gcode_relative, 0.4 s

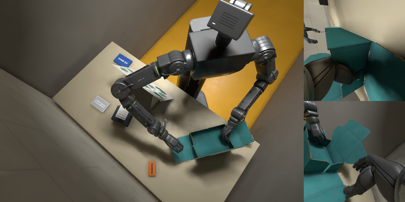R 418 -245 141, 30 30 -91, 66 62 42, 56, tips 13 5 105, 17 73 106, 4 74 105, -11 74 102, -23 76 91. L 425 101 32, 75 16 -64, -8 99 15, 0, tips 13 -35 104, 17 -45 106, 1 -42 105, -10 -40 102, -22 -39 91. Base. Camera 524 -354 1264, -35 0 -94, 15 99 -6

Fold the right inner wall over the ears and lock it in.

T1 G91 G1 X1.1 Y-48.0 Z-24.3 A9.6 B6.3 C3.4 S56.1
T2 G91 G1 X0.2 Y0.1 Z-0.8
